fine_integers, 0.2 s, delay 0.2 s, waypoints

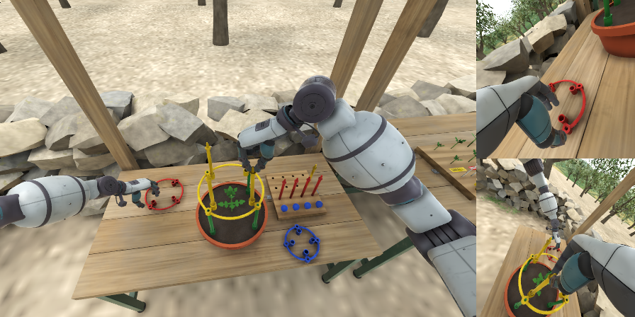R 520 -22 482, -1 0 -100, 20 98 0, 0, tips 21 46 153, 24 70 155, 9 56 79. L 645 483 68, 1 0 -100, -88 48 -1, 61, tips 22 -17 153, 34 -98 155, 9 -98 154. Head 3 46. Camera 136 4 909, 70 4 -72, 5 -100 0
51965,-2153,48160,-3081,-31159,-11,0,2125,4633,15296,2431,7047,15469,901,5561,7897,64481,48282,6786,-16030,26941,-72,6053,2152,-1744,15305,3369,-9830,15450,886,-9843,15428,509,8005

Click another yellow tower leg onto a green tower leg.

51876,-2365,47738,-3176,-31203,-59,13,2239,5437,15065,2522,6327,15220,900,5478,7947,64480,48245,6834,-16031,26941,-70,6151,2159,-1754,15306,3390,-9869,15404,883,-9840,15432,515,8012
